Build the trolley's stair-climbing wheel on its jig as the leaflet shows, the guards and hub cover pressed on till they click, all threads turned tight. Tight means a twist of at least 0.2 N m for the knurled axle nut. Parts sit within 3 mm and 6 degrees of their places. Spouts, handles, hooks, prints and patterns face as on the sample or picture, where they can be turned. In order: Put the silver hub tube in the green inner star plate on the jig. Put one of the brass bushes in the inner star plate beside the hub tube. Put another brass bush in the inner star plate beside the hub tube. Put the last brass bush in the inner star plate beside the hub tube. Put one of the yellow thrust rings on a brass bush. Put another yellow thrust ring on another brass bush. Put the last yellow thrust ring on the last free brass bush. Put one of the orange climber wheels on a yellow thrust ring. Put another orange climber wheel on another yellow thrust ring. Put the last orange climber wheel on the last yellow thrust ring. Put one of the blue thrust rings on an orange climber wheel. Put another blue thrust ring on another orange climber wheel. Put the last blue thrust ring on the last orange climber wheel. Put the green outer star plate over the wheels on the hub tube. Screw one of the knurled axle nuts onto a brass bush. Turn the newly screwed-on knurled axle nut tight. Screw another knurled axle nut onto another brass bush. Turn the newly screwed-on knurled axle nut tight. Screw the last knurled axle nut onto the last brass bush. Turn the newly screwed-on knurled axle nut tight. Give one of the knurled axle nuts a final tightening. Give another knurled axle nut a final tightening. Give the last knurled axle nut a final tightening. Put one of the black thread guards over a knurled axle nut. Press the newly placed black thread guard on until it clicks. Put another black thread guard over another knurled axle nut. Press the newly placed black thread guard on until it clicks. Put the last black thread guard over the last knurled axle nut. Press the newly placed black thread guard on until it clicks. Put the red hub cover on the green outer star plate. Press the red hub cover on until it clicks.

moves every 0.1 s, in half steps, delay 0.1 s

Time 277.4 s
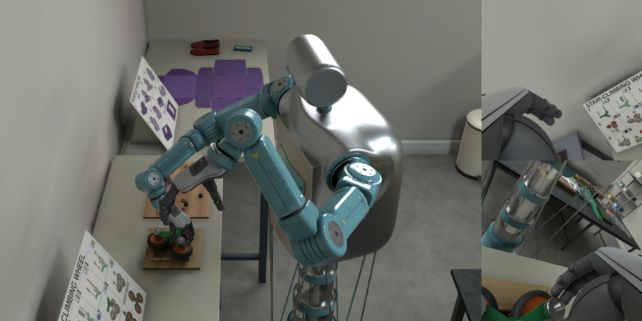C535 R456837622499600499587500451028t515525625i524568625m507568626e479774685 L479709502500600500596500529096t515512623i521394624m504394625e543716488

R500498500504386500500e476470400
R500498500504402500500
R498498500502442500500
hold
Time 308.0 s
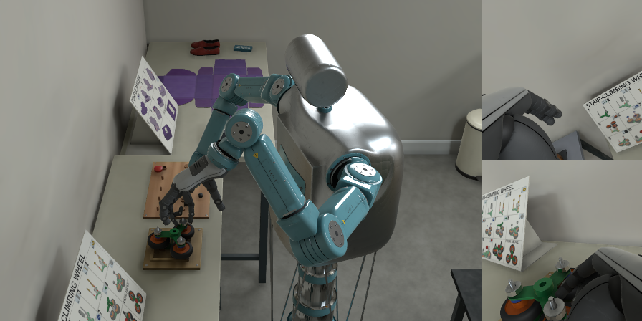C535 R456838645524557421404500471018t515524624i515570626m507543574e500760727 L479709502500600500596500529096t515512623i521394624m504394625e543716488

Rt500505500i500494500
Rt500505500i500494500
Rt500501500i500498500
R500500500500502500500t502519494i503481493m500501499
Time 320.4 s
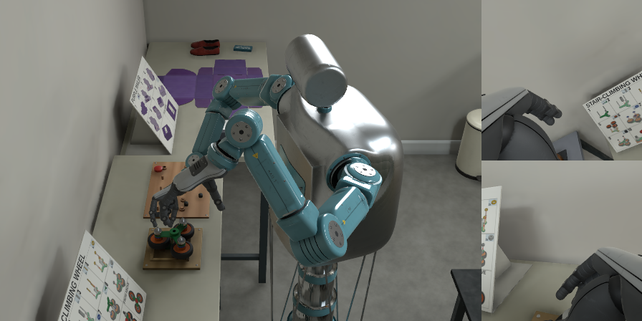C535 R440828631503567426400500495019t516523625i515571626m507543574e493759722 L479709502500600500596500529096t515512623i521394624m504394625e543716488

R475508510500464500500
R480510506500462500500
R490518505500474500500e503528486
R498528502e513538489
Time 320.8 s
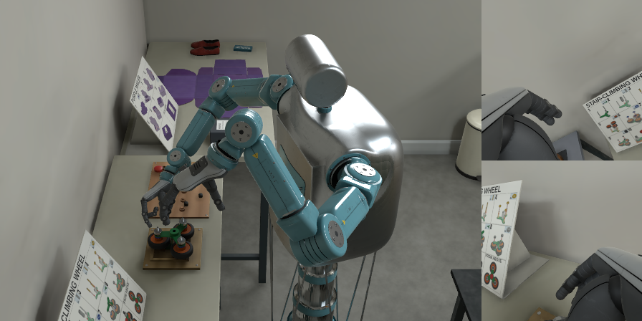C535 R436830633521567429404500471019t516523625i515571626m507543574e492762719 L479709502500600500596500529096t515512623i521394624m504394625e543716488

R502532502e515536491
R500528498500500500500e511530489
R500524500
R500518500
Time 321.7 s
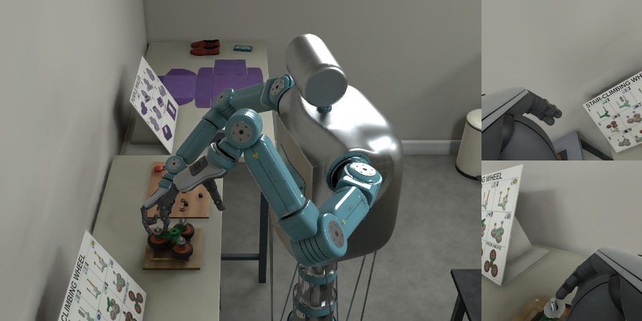C535 R436838633522567429404500471019t516523625i515571626m507543574e494770716 L479709502500600500596500529096t515512623i521394624m504394625e543716488

R500500502i500494500
Rt499506500i500493500
Rt500501500
R500500500500504500500t501519494i503481494m500500499
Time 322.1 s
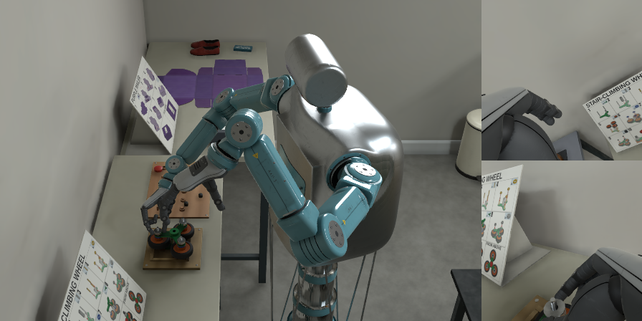C535 R436838634522567429404500471012t516527625i515565626m507543574e495770717 L479709502500600500596500529096t515512623i521394624m504394625e543716488

R502502500500516500500t504537483i507464482m500500497
R504500500500530500500t505544477i509459476
R506500499500538500500t504539482i507464481m500500497
R504500500500540500500t505537483m500500497
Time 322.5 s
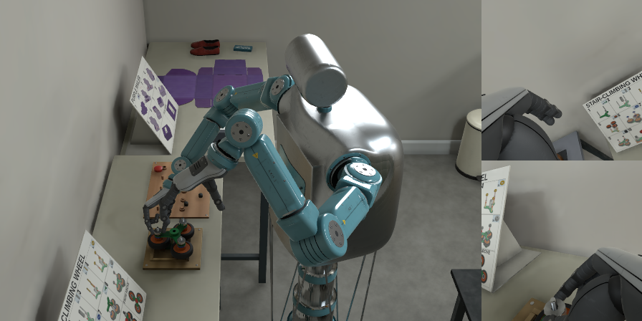C535 R437838634508567426401500489009t514530624i516563626m507544571e494767719 L479709502500600500596500529096t515512623i521394624m504394625e543716488

R504500500500540500500t504530488i505470486m500500497
R504502500500538500500t506532486i506467484m500500497
R502502500500524500500t506537482i506463480m500500497
Rt507541479i507459476m500500497
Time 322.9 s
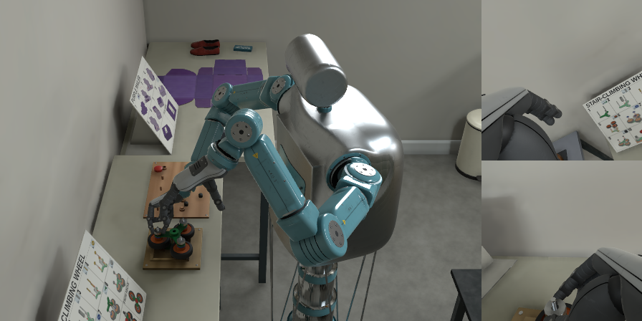C535 R437838634491567426401501513009t514530624i516564626m507544567e494766718 L479709502500600500596500529096t515512623i521394624m504394625e543716488

Rt508544475i509456472m500500497
R498500500500502502500t509546474i509454470m500500497
Rt509543476i509456472
R498500500t509543476m500501498
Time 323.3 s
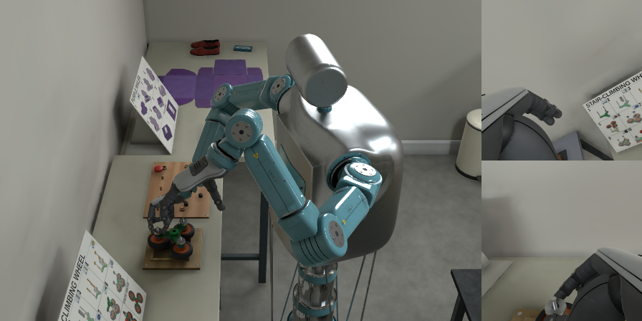C535 R437838634490567426401500514008t514531624i516565626m507544564e494766718 L479709502500600500596500529096t515512623i521394624m504394625e543716488

Rt510544474i510453469
R498500500500504500500
R500500500500518500500i510453470
R500500500500532500500
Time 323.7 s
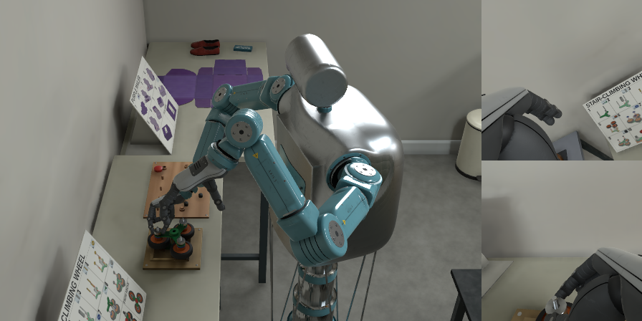C535 R437838634486567427402500519008t514532623i516565626m507545563e494767718 L479709502500600500596500529096t515512623i521394624m504394625e543716488

R502500500500540502500
R502500500500540502500
R500500500500526500500
Rt510542476i510451469
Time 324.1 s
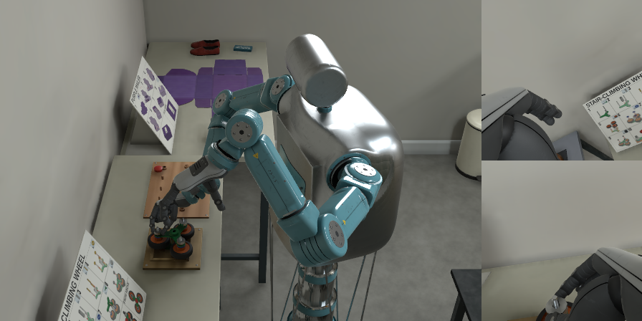C535 R438838633470567432409500541007t513533623i516567626m507545563e494771715 L479709502500600500596500529096t515512623i521394624m504394625e543716488

hold
hold
R496500502500520502500
R498500500500532502500
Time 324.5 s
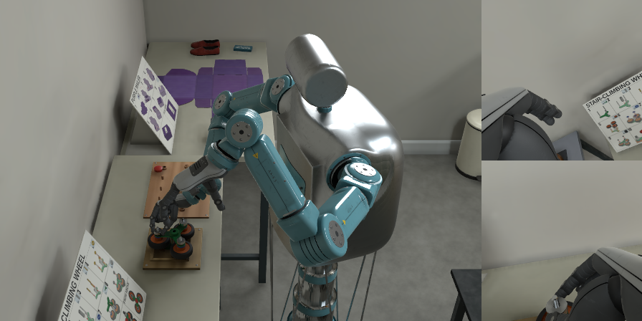C535 R438838633467567434411501545007t513533623i516567626m507545563e494772714 L479709502500600500596500529096t515512623i521394624m504394625e543716488

R498500502502526500500
hold
Rt512541477i511451469
hold
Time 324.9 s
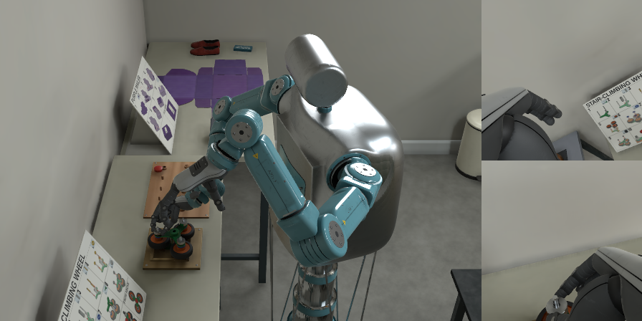C535 R438838633461567438416501554007t513533623i516567626m507545563e494774712 L479709502500600500596500529096t515512623i521394624m504394625e543716488

R496500504500506502500
R498500502500520502500
R498500500500532502500
R498500502500526502500
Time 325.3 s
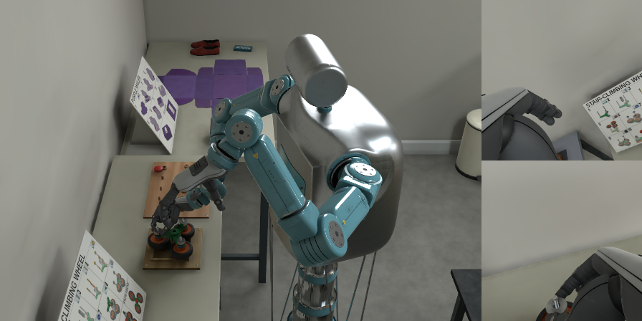C535 R438838633454567442422500563007t513533623i515567626m507545563e494777709 L479709502500600500596500529096t515512623i521394624m504394625e543716488

hold
hold
Rt513541476
Rt510533485i508460480
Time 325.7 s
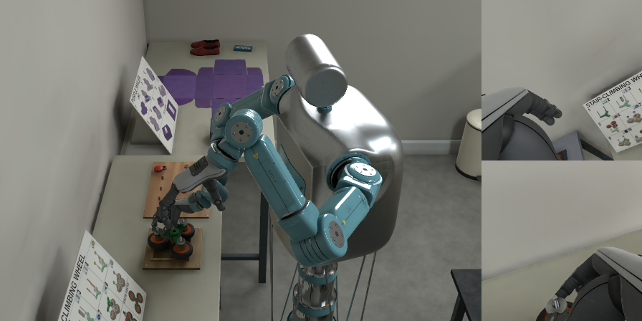C535 R438838633451567444425500566007t514533623i515566626m507545563e494779707 L479709502500600500596500529096t515512623i521394624m504394625e543716488

Rt503512497i502485496
R496500502t499500500i500501500
Rt499500499i500502500
Rt500500499i500503500
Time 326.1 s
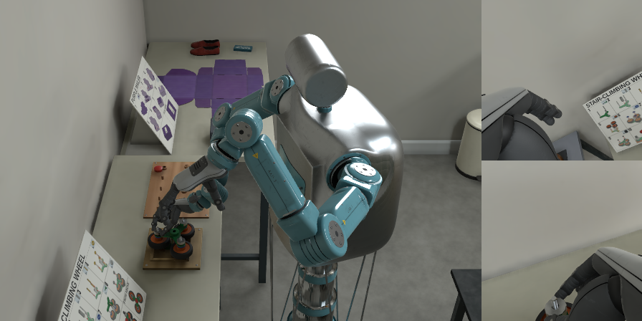C535 R438838633450567445425500566012t513529624i515568626m507545563e494779707 L479709502500600500596500529096t515512623i521394624m504394625e543716488

Rt500500499i500503500
R498498500t501495500i500505500m500500502
R498488500t502494501i500503500m500499506
R500476500t503494501i500500499
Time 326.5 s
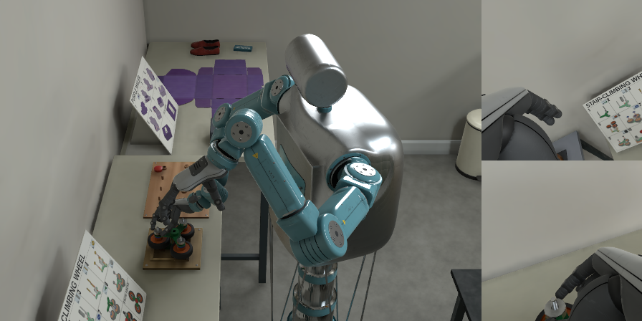C535 R437837634450567445426500567018t514525623i515572626m507544565e494778708 L479709502500600500596500529096t515512623i521394624m504394625e543716488

R500466498t502497501i500498500m500500506
R500462498t501500501m499500506
R500466500t500501500e509500511
R500472500m500500502e521512512
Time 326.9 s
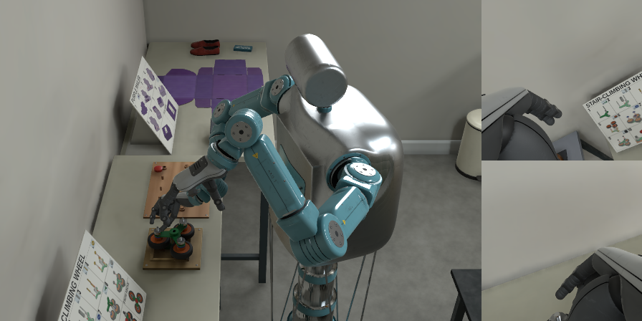C535 R437829633450567445426500567019t515523625i515571626m506544572e494777710 L479709502500600500596500529096t515512623i521394624m504394625e543716488

R500484500m500500502e517512506
R500494500
hold
hold
R500500498
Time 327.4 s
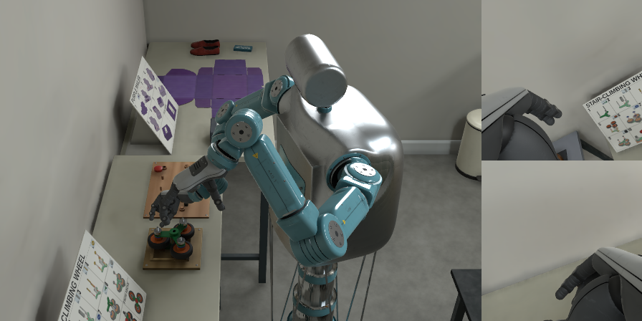C535 R437827633450567445426500567018t516523624i515570626m506543574e496778711 L479709502500600500596500529096t515512623i521394624m504394625e543716488

R497494492496498502500
R492484483493494507500e506506501
R487472471489488511500e512510501
R486462461483484516500e516514498
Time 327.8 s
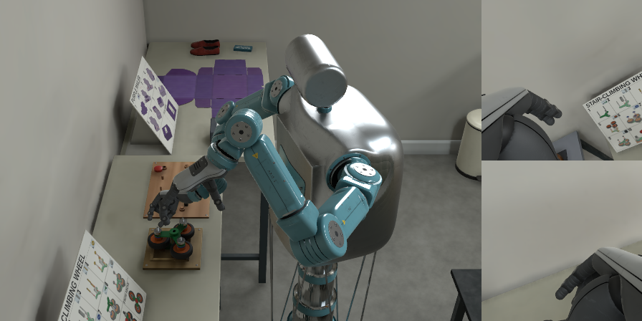C535 R436824630450562439423500563018t515523624i515570626m506543574e498779710 L479709502500600500596500529096t515512623i521394624m504394625e543716488

R484448455480480522500e520518498
R484436453481476528500e524522500
R486426455481474534500e530524499
R488420461481472538500e534526499
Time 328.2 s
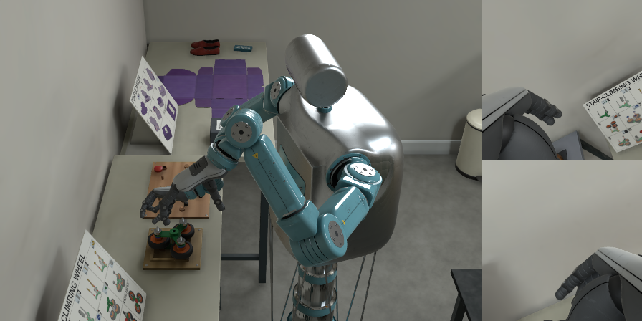C535 R432810619451543424414491550018t515523624i515570626m506543574e502784710 L479709502500600500596500529096t515512623i521394624m504394625e543716488

R493418473486472542500e540526500
R501422486494472545500e546528502
R508432499504472546500e553528503
R513450511514472547500e558526503
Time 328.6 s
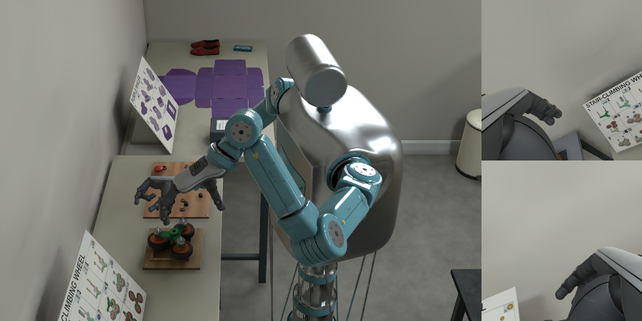C535 R432793615458525413412465532018t515523624i515570626m506543574e511789710 L479709502500600500596500529096t515512623i521394624m504394625e543716488

R516474525524474544500e562524502
R520502538536478539500e567522504
R521530554547480532500
R523556568554482523500e571514505
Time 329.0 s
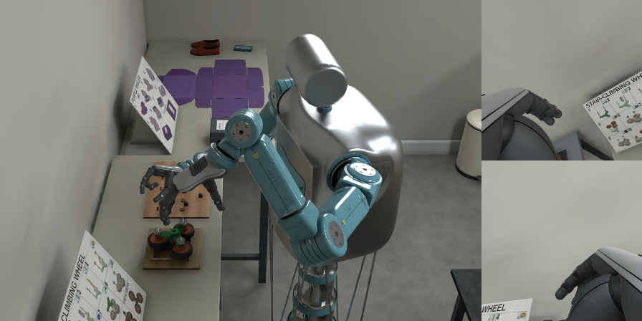C535 R437793623465537414423437504018t515523624i515570626m506543574e524792712 L479709502500600500596500529096t515512623i521394624m504394625e543716488

R524580586562486514500e576514501
R526600604567492504500e573506503
R532608622570494495500e565498510
R539610635569496485500e561494510
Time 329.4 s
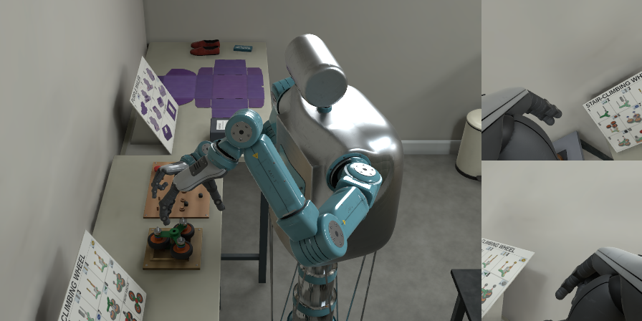C535 R443814646469572438426441468018t515523624i515570626m506543574e540794713 L479709502500600500596500529096t515512623i521394624m504394625e543716488

R548604644564500478500e559490508
R554592648560504474500e553488509
R560576643554506473500e547488508
R560560629546506474500e541488506
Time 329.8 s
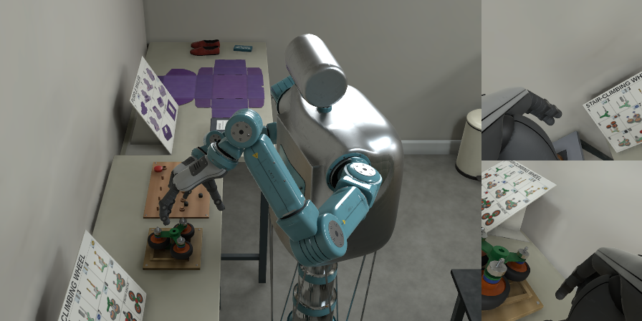C535 R455835678484596476418473450018t515523624i515570626m506543574e552792715 L479709502500600500596500529096t515512623i521394624m504394625e543716488

R557544611538506474500e533488505
R546530588530506479500e522490504
R534518561521504484500e516494502
R519508532511502491500e508496501
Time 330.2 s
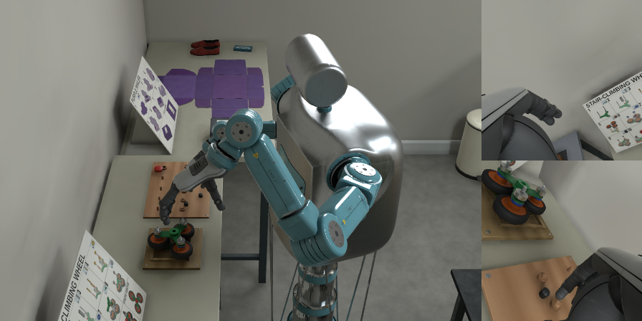C535 R466842699498600498413497450018t515523624i515570626m506543574e558790716 L479709502500600500596500529096t515512623i521394624m504394625e543716488

R507502513e502498502
R500500502502500500500
hold
hold
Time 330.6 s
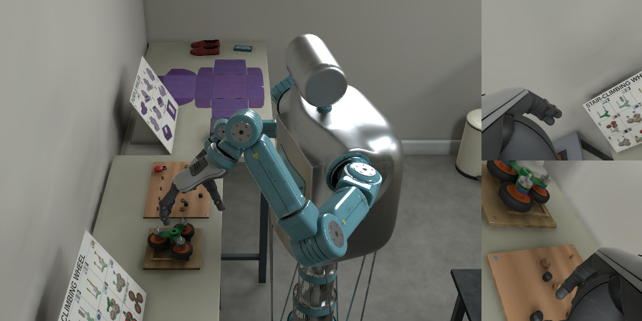C535 R467843701500600500413500451018t515523624i515570626m506543574e558789716 L479709502500600500596500529096t515512623i521394624m504394625e543716488

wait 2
Rt500499500i500502500m500500501
Rt499492502i501510502m499501512
Rt499479502i503522501m499511532
Rt500470500i507530499m498539547
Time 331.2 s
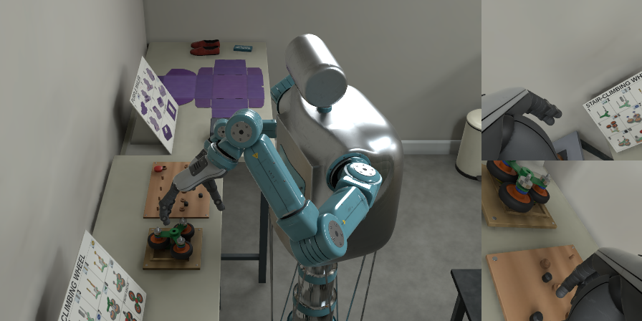C535 R467843701500600500413500450032t515515626i516581628m505544587e558789716 L479709502500600500596500529096t515512623i521394624m504394625e543716488

Rt501473497i506524497m500559538
Ri505514497m501546519
Rt500492498m502529503
Rm501512499
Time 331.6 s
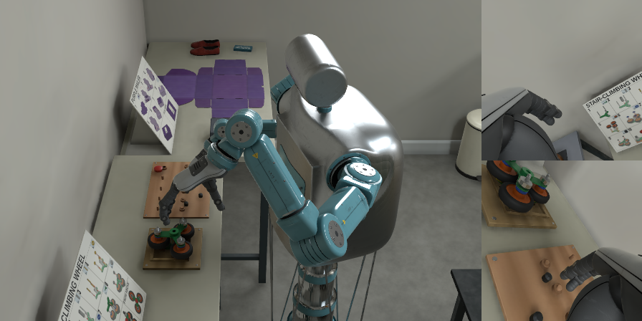C535 R467843701500600500413500450096t516489623i523604625m506599626e558789716 L479709502500600500596500529096t515512623i521394624m504394625e543716488

hold
Rm500503500
R500500500500492500500t500505501i501495500m500493500
R500500498500478500500t500511501i501489500m500487500
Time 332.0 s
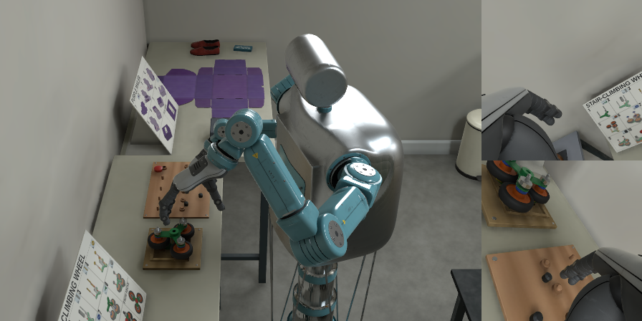C535 R467843701500600500414500449096t515489623i523603625m506605625e558789716 L479709502500600500596500529096t515512623i521394624m504394625e543716488

R500500500500468500500t500515501
R500498500500466500500t500513500i500494498m500488500
R500498500500466500500t500512500i500493499m500488500
R500500500500464500500t500513500i500489500m500488500
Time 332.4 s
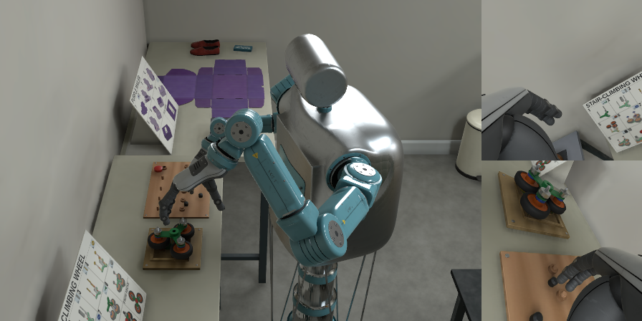C535 R467843700500600500429500429069t515505624i524591625m506588625e553785722 L479709502500600500596500529096t515512623i521394624m504394625e543716488

R500500500500472500500t500514500i500486500m500488500
R500500500t500512500i500487500m500488500
Rt500510500i500488500m500488500
Rt500509500i500488500m500488500
